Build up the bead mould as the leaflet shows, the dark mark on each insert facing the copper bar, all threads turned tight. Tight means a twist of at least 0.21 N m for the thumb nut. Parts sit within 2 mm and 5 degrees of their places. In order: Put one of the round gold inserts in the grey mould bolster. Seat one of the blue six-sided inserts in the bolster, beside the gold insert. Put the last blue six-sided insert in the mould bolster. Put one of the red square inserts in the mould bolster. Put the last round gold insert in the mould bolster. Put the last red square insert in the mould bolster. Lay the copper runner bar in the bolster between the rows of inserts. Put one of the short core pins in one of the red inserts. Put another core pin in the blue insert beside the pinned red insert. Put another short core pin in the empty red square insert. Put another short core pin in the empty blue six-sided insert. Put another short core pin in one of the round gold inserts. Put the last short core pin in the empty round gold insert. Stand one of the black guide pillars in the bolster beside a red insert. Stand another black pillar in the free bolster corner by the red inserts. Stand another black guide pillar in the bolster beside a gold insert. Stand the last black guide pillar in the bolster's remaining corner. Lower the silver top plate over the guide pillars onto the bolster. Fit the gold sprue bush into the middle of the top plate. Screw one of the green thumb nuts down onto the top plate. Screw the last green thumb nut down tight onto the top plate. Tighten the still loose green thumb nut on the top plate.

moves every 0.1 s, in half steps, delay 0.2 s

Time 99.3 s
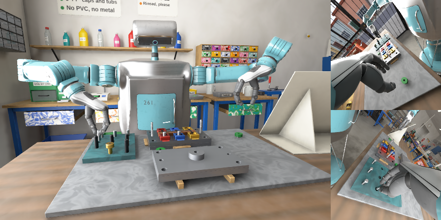C511 R443545396500600500600500492003t515538624i524555625m506556625e363496439 L578526417500600500597500526041t515482624i523426626m507426625e621499484

R572476521501490499500e535470456
R598492529501486499500e551468440
R615498535503484497500e565468429
R622500539501484496500e578468428
R622500539501482496500t500508498i499495499m500495498e590470429
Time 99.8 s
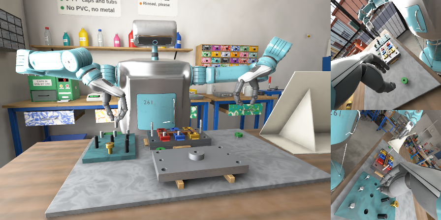C511 R463537402501600501600499501003t515538624i524555625m506556625e373488427 L578526417500600500597500526041t515482624i523426626m507426625e621499484

R617500538500482494500t500509497i499494498e595476436
R610500534500484494500t500510497e590482446
R586500527501490496500m500494498e575488462
R558502518500492497500e555492476
R530512507500496497500t500508498i499497499m500495498
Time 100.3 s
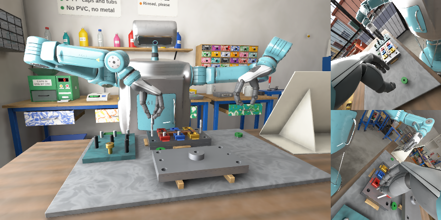C511 R492538411503600502599496516002t515538624i524554625m506556625e396482411 L578526417500600500597500526041t515482624i523426626m507426625e621499484

R511520503t500507498m500496498
R500520500
R500514500
hold
hold
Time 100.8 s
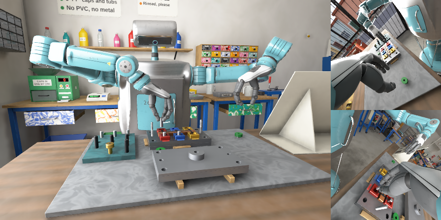C511 R496541412505600502598495517003t515538624i524554625m506556626e400483409 L578526417500600500597500526041t515482624i523426626m507426625e621499484

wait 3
R499502499499500499500
R497508500496500499500
R497512503496500499500
R499510501497500497500
R500510500
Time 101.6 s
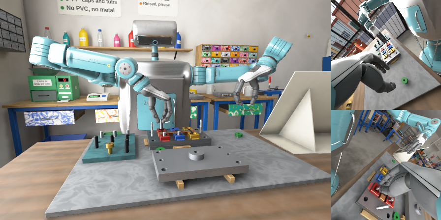C511 R496543412505600500598495517003t515538624i524554625m506556626e400483409 L578526417500600500597500526041t515482624i523426626m507426625e621499484

R500512500
R500512500
R500512500
R500512500
R500512500
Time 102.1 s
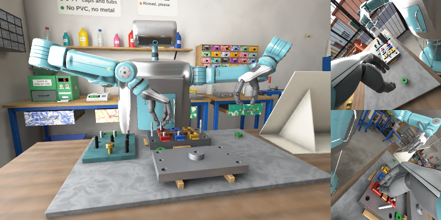C511 R496546412506600500598494517003t515538624i524554625m506556626e399485409 L578526417500600500597500526041t515482624i523426626m507426625e621499484

R500512500
R500510500
hold
hold
hold
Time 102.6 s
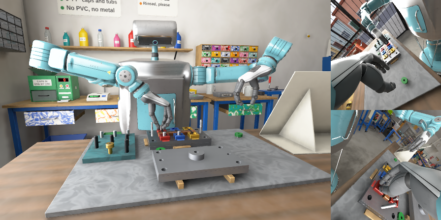C511 R496549412506600500598494517003t515538624i524554625m506556626e400486408 L578526417500600500597500526041t515482624i523426626m507426625e621499484

R500502500500498500500t500504499i499498500m500497499
Rt500501500i500499500m500499500
Rt500499500i500501500m500501500
R500500500500502500500t500498500m500502500
R497486500t500497500i500502500
R497470500500500500500t500496500i500503500m500502500e497484506
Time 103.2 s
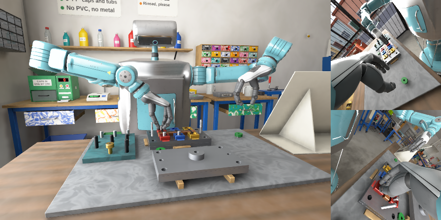C511 R496549412506600500598494518005t515537624i525556626m506558626e400486408 L578526417500600500597500526041t515482624i523426626m507426625e621499484

R486464500499492501500t500493500i500509499m500507499e486486509 Le500496503
R466472500499484501500t500495500i499508499e470502513
R435484500499470504500i499505500m500504499e452524517
R408496499500458506500m500501500e441538523
R395498497500450506500e441532528
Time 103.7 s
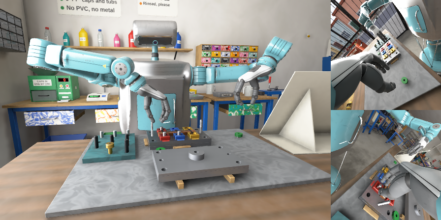C511 R489542413505600499596496529019t515530624i524564625m506565625e394486411 L578526417500600500597500526041t515482624i523426626m507426625e621499484

R394504499499448507500e446528528
R415516500500458506500e466524520
R443530500500472506500e480520511
R470542499501486504500e490518504
R489548500500494503500e499518499
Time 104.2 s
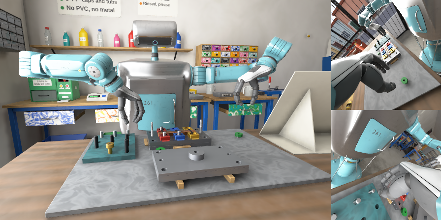C511 R466545413501600500578499562019t515530624i524564625m506565625e382494417 L578526417500600500597500526041t515482624i523426626m507426625e621499484

R497538500
R500522500
hold
hold
hold
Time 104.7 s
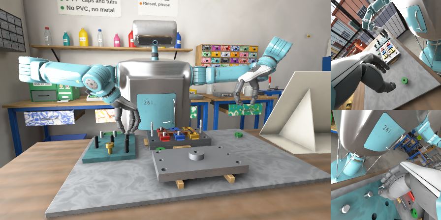C511 R464552413500600500576500565019t515530624i524564625m506565625e381497417 L578526417500600500597500526041t515482624i523426626m507426625e621498484

R500500500
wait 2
R501500499t500505500i500495500m500495500
R501500499500502500500
R501500499i500494500m500495500
Rt500504500i500494500m500495500
Rt500504500i500494500m500495500
Rt500504500i500494500m500495500
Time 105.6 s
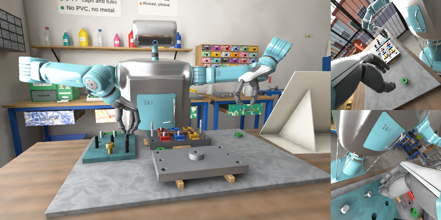C511 R465552412500600500577500564010t515535624i524559626m506560625e382497417 L578526417500600500597500526041t515482624i523426626m507426625e621498484

Rt500499500i500499500m500494500
Rt501504499i499497499m500498499
R499498499t501509497i499496498m500498498
R499494499t501510497
R500478500m500498498
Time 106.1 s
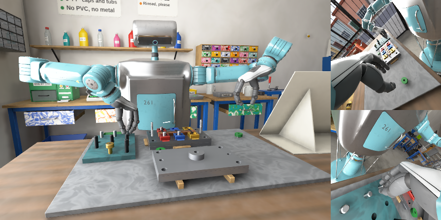C511 R465552412500600500577500564005t515535625i524555626m506555626e382497417 L578526417500600500597500526041t515482624i523426626m507426625e621498484

R503462500m500497498
R507442501i499495498
R516432501
R542448503501500499500e532470482
R571474503503500497500e559476466
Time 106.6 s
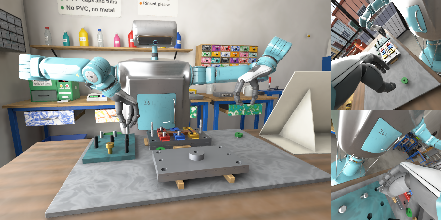C511 R465543412500600500577500564003t515537624i524555626m507556625e382493417 L578526417500600500597500526041t515482624i523426626m507426625e621498484

R599492503504500499500e582484455
R616496505504500499500e602490452
R623500507503500497500e610494457
R620500507501500496500t501509497i498495498m499496498e609496467
R602502505501500496500t502510497i498494498e592498479
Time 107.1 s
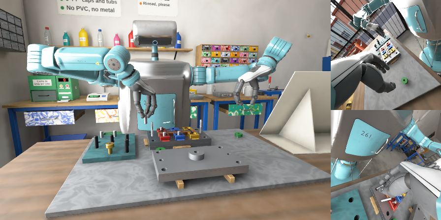C511 R488537413501600503577498564003t515537624i525555626m507556625e405488406 L578526417500600500597500526041t515482624i523426626m507426625e621498484

R578504504503500497500e572502487
R547512501
R521522501
R506520500
R500512500
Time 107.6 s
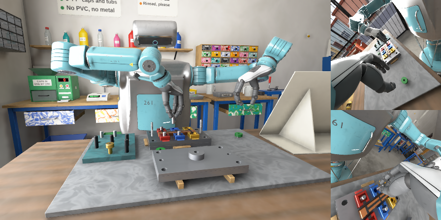C511 R509539414502600504577496564002t515538624i524555626m506555624e421489402 L578526417500600500597500526041t515482624i523426626m507426625e621499484

R499506499499500499500
hold
R500500500
hold
hold
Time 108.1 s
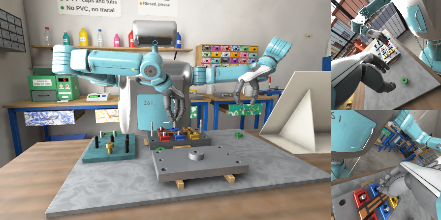C511 R509542414503600504577495564002t515538624i524555626m506555624e421490402 L578526417500600500597500526041t515482624i523426626m507426625e621499484

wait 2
R500504500501500501500
R500510500503500503500t501509497i498492497
R500512500503500503500
R500512500
R500512500
R501512501
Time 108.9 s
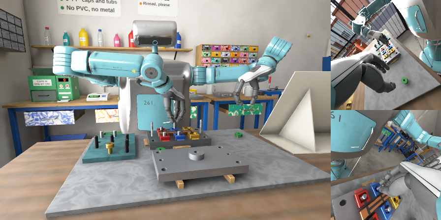C511 R509543414502600505577495564002t514538624i524555626m506555624e422492402 L578526417500600500597500526041t515482624i523426626m507426625e621499484

R501512501
R500512500
R500512500
R500512500
R500510500
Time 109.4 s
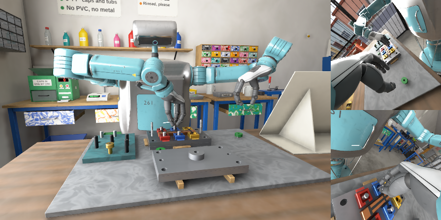C511 R509547414501600505577495564002t514538624i524555626m506555624e422493401 L578526417500600500597500526041t515482624i523426626m507426625e621499484

R500506500m501497499
hold
hold
hold
R500500500501498501500t501505499i499496499m500498500
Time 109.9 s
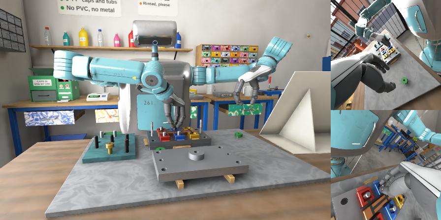C511 R509548414502600505577495564002t514538624i524555626m507556625e422494401 L578526417500600500597500526041t515482624i523426626m507426625e621499484

Rt500501500i499500500m499500500
Rt500499500i500501500m500501500
R500498500500502500500t500499500i500502500m500502500
R500484500t500498500i500502500m500503500e497482503
R497470500t500497500i500503500m500503500
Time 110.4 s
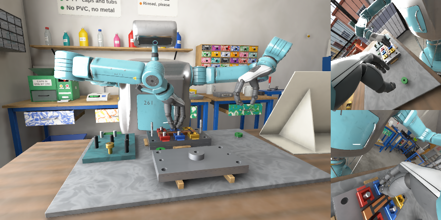C511 R509548414501600506576495565005t514536624i524557626m506556625e422494401 L578526417500600500597500526041t515482624i523426626m507426625e621499484

R484466499497498500500t501493500i500508499m500507500
R469472497497496500500t501495500i500506499
R438484494497492500500t501496500m500504500
R411494493499488501500e425500513
R390500492499484501500e410506520
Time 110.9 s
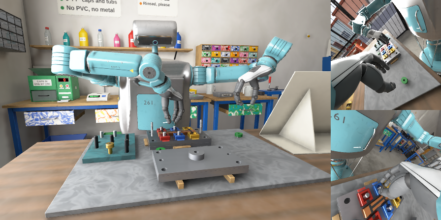C511 R505542414501600504575496566018t515530624i524564625m506564625e416490403 L578526417500600500597500526041t515482624i523426626m507426625e621498484

R381500492497484500500e404508529
R376500492497484500500e401510537
R376500492499482501500e407508543
R381500492497482503500
R392504492497484503500
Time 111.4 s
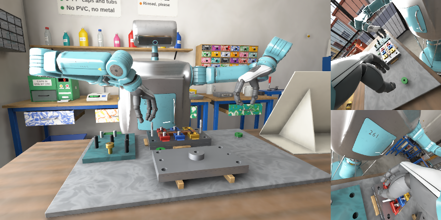C511 R475541412501600502566498575020t515530624i524564625m506564625e391492411 L578526417500600500597500526041t515482624i523426626m507426625e621498484

R418516495499488501500
R445532496
R472544497500496503500
R490548499
R499536499
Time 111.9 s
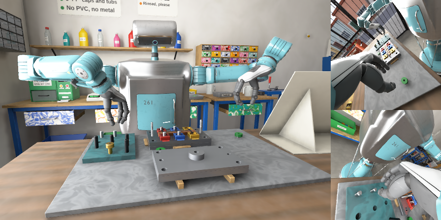C511 R453546411501600500558499581020t515530624i524564625m506564625e379497419 L578526417500600500597500526041t515482624i523426626m507426625e621498484

R500520500e501500499
R500508500
hold
hold
hold
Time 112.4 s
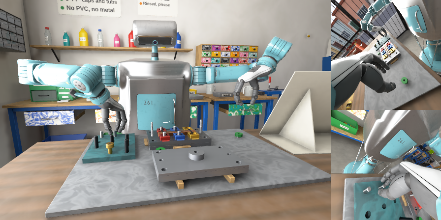C511 R452552411500600500557500582020t515530624i524564625m506564625e379498419 L578526417500600500597500526041t515482624i523426626m507426625e621498484

hold
R501500499t500505500i500496500m500495500
R501500496
Rt500505500i499496500m500495500
Rt500504500i499495500m500495500
Rt500504500m500495500
Rt500504500i500496500m500495500
Rt500499500i500497500m500499500
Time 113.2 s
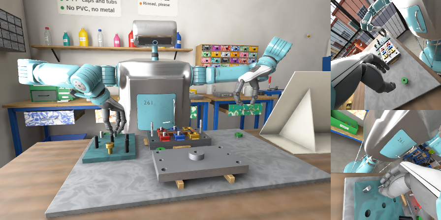C511 R453552410500600500557500582008t515535624i524559625m506558625e379498419 L578526417500600500597500526041t515482624i523426626m507426625e621498484

Rt500504498i500498499m500498498
R500498500t501509497i499497499m500497498
R500494500t501512496i499496498m500496498
R500478500
R501458499i499494498m499495498
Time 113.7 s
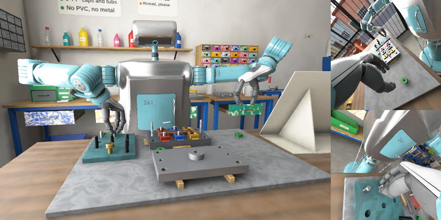C511 R453552410499600500557500582004t515537624i524557625m507555625e379498419 L578526417500600500597500526041t515482624i523426626m507426625e621499484

R508440500
R518432501
R545450506501502499500m500497499e531472480
R576476508e555478465
R603492510501500499500e578484453
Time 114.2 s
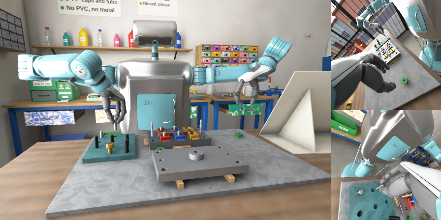C511 R456539410500600500557500582002t516538624i524557625m506554625e382493417 L578526417500600500597500526041t515482624i523426626m507426625e621499484

R620498512e596492449
R627500514504500499500e609492453
R629502512e612494462
R627500511503500497500e613496471
R626500512e619500480
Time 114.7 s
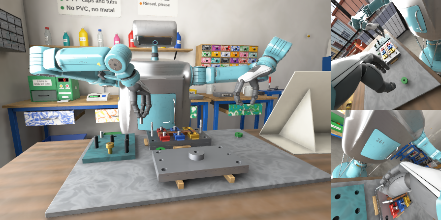C511 R484537413500600503557498582002t516538624i524557625m506554625e408490405 L578526417500600500597500526041t515482624i523426626m507426625e621498484

R624500511e616498491
R616502511501500499500e610502500
R591502508e585504505
R562504506e557510506
R533512501500502497500e528510503
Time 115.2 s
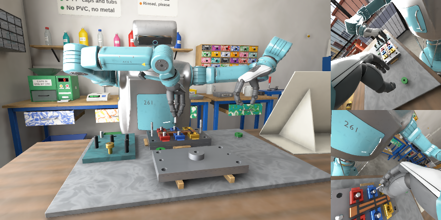C511 R516537416500600505557496582002t516538624i524557625m506554625e437490402 L578526417500600500597500526041t515482624i523426626m507426625e621499484

R511520500e510514499
R501520499e499508499
R500514500
R499506499
hold
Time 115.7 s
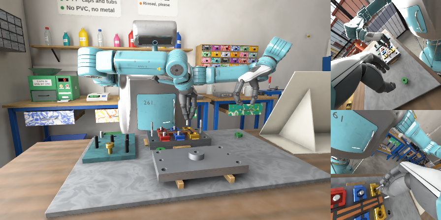C511 R522541416501600505558495582002t516538624i524557625m506554625e441492402 L578526417500600500597500526041t515482624i523426626m507426625e621498484

hold
hold
hold
R500502500501500499500
R500506500503500497500
R500510500506500497500t500508497i498493497
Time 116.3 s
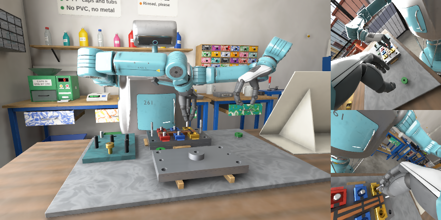C511 R522542416502600505558495581002t516538624i524557625m506554625e440493402 L578526417500600500597500526041t515482624i523426626m507426625e621498484

R500512500506500497500
R500512500
R500512500t500505499i499495499m500499500
R500512500
R500512500m500499499
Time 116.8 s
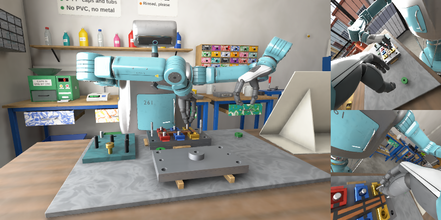C511 R522545416504600508558491581003t515538624i523557625m506554625e440496402 L578526417500600500597500526041t515482624i523426626m507426625e621498484

R500512500t500507498i499495498m500498499
R500512500
R500512500
R500510500
hold
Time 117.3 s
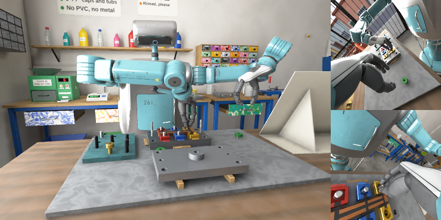C511 R522548416504600508558491581003t515537624i524557625m506554625e440498402 L578526417500600500597500526041t515482624i523426626m507426625e621498484

hold
hold
R500500500500498500500t500503499i499497499m500499499
R500500500500496500500t501500500i500499500m500499500
R500500500500498500500t500499500i500501500m500501500
R500498500500502500500t500498500i500502500m500502500
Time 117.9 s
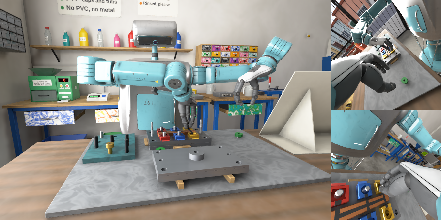C511 R522549416504600508556491582004t515537624i524557625m506554625e440498402 L578526417500600500597500526041t515482624i523426626m507426625e621498484

R500484500t500498500i500502500m500503500
R497470500t500497500i500503500m500504500
R486466497500502500500t500495500i500506500m500508500e483474500
R469472497499506501500t500495500i500505500
R439484493499512501500i500503500
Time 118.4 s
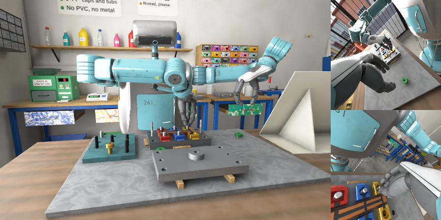C511 R521544416504600508558491581012t515533624i524561626m506559625e438495402 L578526417500600500597500526041t515482624i523426626m507426625e621498484

R411494490499516501500
R391500488497520503500e381486506
R383500488499522504500e374480519
R380500488499522504500
R378498489497522503500
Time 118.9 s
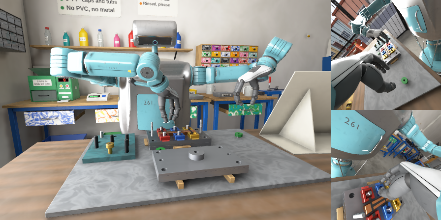C511 R498542414503600505570494572019t515530624i524564626m506564625e412491403 L578526417500600500597500526041t515482624i523426626m507426625e621499484

R377500488497522503500e377502553
R378500486499522504500e384504563
R378500486499522504500e391508572
R380500488499522504500e401510579
R384500489497520503500
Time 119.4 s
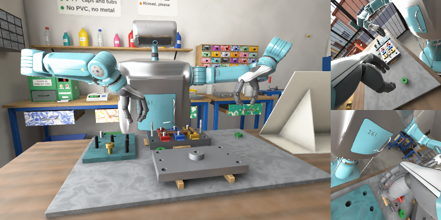C511 R466541411502600502583497556019t515530624i524564626m506564625e381492419 L578526417500600500597500526041t515482624i523426626m507426625e621499484

R394504488497518503500
R419516490497514503500
R448530493499510504500
R475544497
R492548497
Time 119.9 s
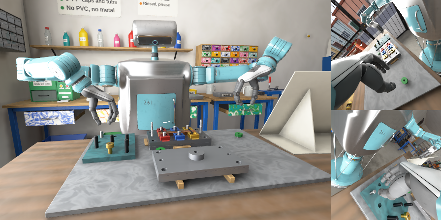C511 R442545409500600500590500543020t515530624i524564626m506564625e364497437 L578526417500600500597500526041t515482624i523426626m507426625e621498484

R500536500500500500500
R500520500
hold
hold
hold
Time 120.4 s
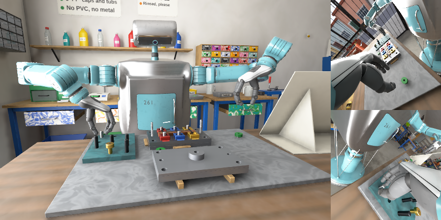C511 R441552409500600500591500542020t515530624i524564626m506564625e364499437 L578526417500600500597500526041t515482624i523426626m507426625e621498484

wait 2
R501500499500502500500t500505500i500494500m500495500
hold
R501500499500502500500i500494500
Rt500504500i500494500m500495500
Rt500504500i500494500m500495500
R500500500500498500500t500504500i500494500m500495500
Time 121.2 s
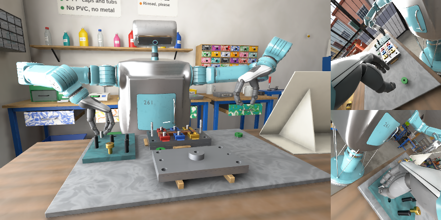C511 R441552408500600500591500541010t515534624i524558626m506560625e364499437 L578526417500600500597500526041t515482624i523426626m507426625e621498484

Rt500499500i500499499m500495500
Rt500503499i499497498m500499499
R499498499t501507497i499495498m500498498
R499494499t501512496i498494498m500498498
R500478500t501509498i499495499
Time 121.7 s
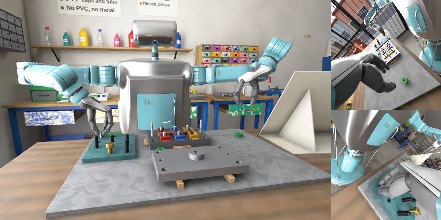C511 R441552408500600500591500542005t515535625i524554625m506555625e364499437 L578526417500600500597500526041t515482624i523426626m507426625e621498484

R501460501t501508498
R506436500
R516418499500502500500i498495498m500496498e507470490
R542416497501504499500e523458472
R571426494501506499500t501508497
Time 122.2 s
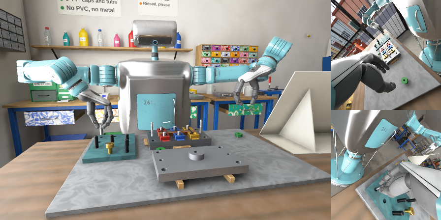C511 R442542408500600500591500542003t515537624i525554626m506556625e364496436 L578526417500600500597500526041t515482624i523426626m507426625e621499484

R599452491501508499500t501510497i499494498
R616478488501510499500m500495498
R623494490500512497500
R626500490501512496500i498494498e586472439
R626500490501512496500e596470443
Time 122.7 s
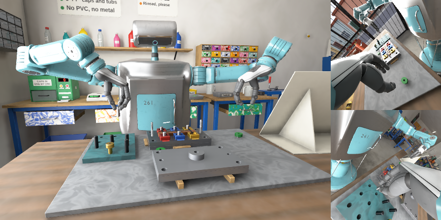C511 R464528406500600501593499536002t515537624i525554626m506555625e380486420 L578526417500600500597500526041t515482624i523426626m507426625e621499484

R624500488500512497500e600474450
R626502490500510497500e602480457
R626502490500510497500e605482466
R624502488500512497500e610484474
R619506488501512496500e606492481
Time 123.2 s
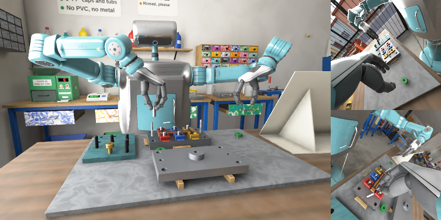C511 R497528403502600502596497526002t515537624i524554626m507555625e407479408 L578526417500600500597500526041t515482624i523426626m507426625e621498484

R602526488499510496500e593506488
R579546491499508496500e575516490
R547556496
R520554497
R506540497
